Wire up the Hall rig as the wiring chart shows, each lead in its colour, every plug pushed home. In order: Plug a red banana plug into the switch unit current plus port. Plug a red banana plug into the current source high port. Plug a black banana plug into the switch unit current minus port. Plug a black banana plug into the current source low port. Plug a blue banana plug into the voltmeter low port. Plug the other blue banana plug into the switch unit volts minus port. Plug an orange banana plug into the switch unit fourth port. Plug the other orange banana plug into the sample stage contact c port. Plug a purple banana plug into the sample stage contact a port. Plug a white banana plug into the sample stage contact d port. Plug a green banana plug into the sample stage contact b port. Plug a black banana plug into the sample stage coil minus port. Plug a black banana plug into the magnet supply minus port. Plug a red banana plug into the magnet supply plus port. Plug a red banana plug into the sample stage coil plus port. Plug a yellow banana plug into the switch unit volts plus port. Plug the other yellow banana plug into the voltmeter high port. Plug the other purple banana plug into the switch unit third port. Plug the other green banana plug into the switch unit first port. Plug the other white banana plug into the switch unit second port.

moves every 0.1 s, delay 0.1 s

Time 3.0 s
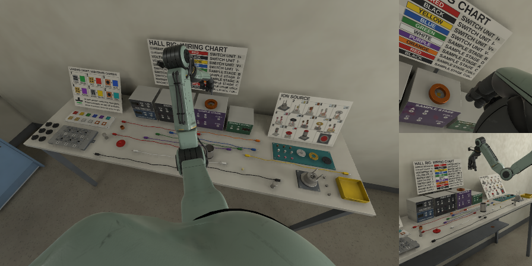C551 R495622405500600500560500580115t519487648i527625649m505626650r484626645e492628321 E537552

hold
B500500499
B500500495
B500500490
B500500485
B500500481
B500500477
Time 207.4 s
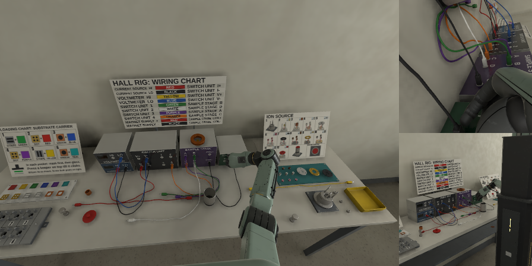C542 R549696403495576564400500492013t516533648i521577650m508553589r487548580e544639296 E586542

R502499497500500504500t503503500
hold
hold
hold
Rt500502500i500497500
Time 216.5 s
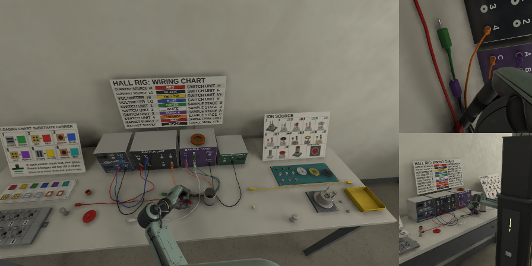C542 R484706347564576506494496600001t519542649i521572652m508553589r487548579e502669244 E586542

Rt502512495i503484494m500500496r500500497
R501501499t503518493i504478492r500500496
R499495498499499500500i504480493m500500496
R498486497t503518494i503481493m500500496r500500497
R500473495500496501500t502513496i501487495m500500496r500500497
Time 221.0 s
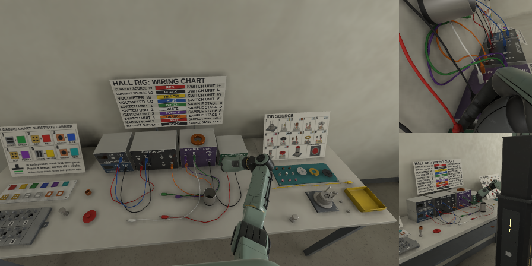C542 R538696396492577563400496492000t519542649i522568651m508554576r487552567e538648288 E586542

Rt504509497i501492497
hold
hold
Rt502510498
R500500500500499500500
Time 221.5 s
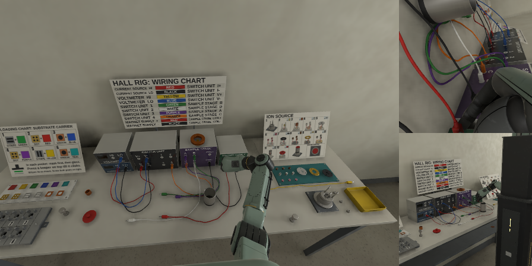C542 R538696396492577564400496493001t521542648i522569651m508554576r487552567e538648288 E586542

R500500500500496500500
R501499501500493500500
R501499502500492500500
R501500502499492500500
R500499502499492500500
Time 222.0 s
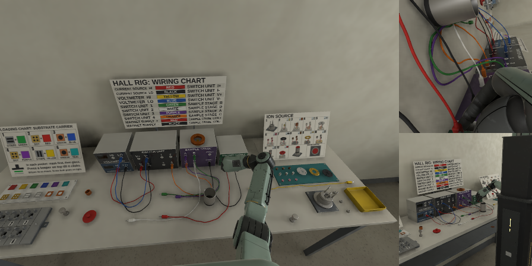C542 R538696397487577563401496484001t521542649i522569651m508554576r487552567e540645292 E586542

R500499502499493500500t501509497
hold
R500499500500498500500
hold
hold
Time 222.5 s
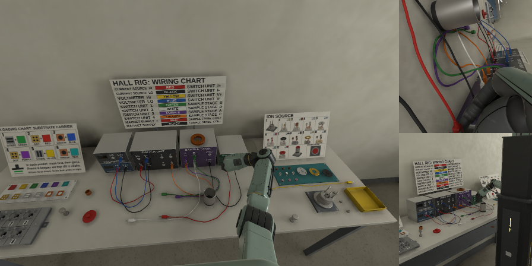C542 R538696397480577560403496474001t521542649i522569651m508554576r487552567e542639297 E586542

hold
R501500500
R502500501
R503499502
R503499502
R501500503
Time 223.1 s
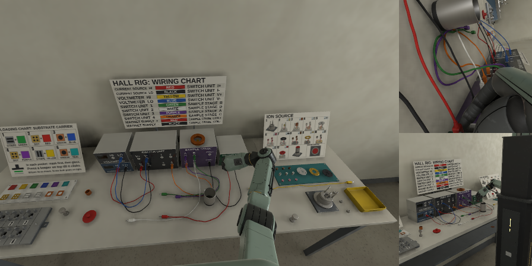C542 R539696398480577560404496474001t521542649i522569651m508554576r487552567e543638298 E586542

R500500504t500510497
R499499505
R499499505
hold
hold
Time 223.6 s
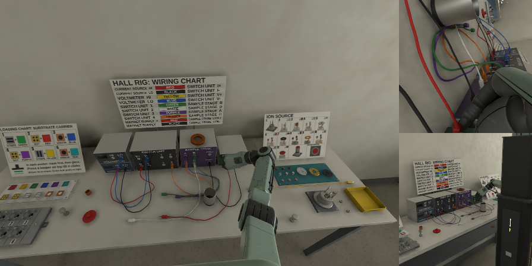C542 R539696400480577560404496474000t520542649i522569651m508554576r487552567e544635301 E586542

Rt501511497i501489497
Rt501509497i501491497
R500500501500501500500t501512496i502488496m500500501
R499501500501504500500t502520493i503481493m500500502r500499501
R498501500502506500500t503529488i505472488
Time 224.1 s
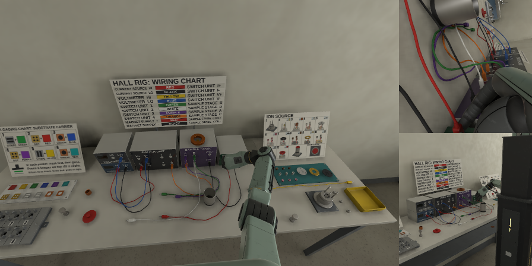C542 R539696400481577560403496475000t520542648i521569651m509554576r487552567e544635301 E586542

R498500502501505500500t504533486i506467485m499500500
R499500504t504529488i505471487m500500499r500500499
R499500506t504532486i505468485
R500500507t505536483i506464482m500500499
R500501507t505537482i506463480
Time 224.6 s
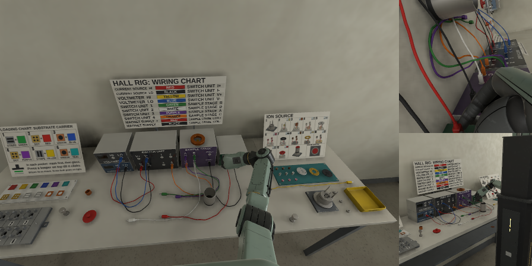C542 R539696402485577562402496481000t520543648i523568651m508554577r487551567e542639298 E586542

R501501508
R501501508t505536483i507462480
R501501509
R501500510
R501501510
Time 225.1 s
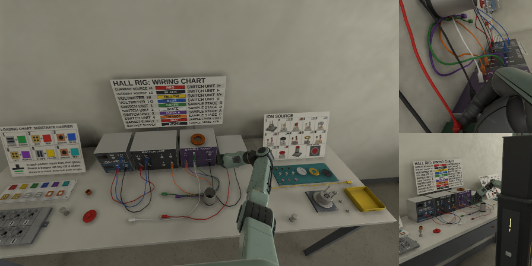C542 R539696403484577562402496481000t520545648i522569651m508554576r487551567e543636301 E586542

hold
hold
R501500504t503527489i505469486
R500500500500500500500t501509497i502489497
R501500500t501500500i500501500
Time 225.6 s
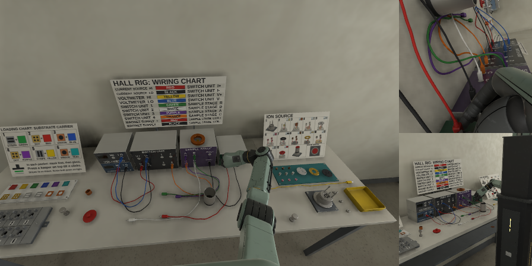C542 R539696403484577562402496481000t520544648i522569651m508554576r487551567e543636301 E586542

R501498499t500499500
R500489495
R500478490500501500500i500499499
R498473486499502500500t500498500i500502500m500500501r500500501
R495472483498503499500t500493500i499507499m500501504r500498506
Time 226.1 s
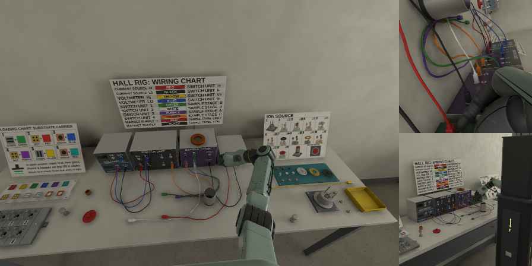C542 R539691401485577562402496481000t520543648i522570651m508554576r487551567e542640297 E586542

R493472481497504499500m500498508
R489476479495506500500i499504500m500499505r500499507
R484479478493509500500t499499501m500497506r500499507
R480482478491511500500i499500500m500498505
R477485478490513500500m500499504
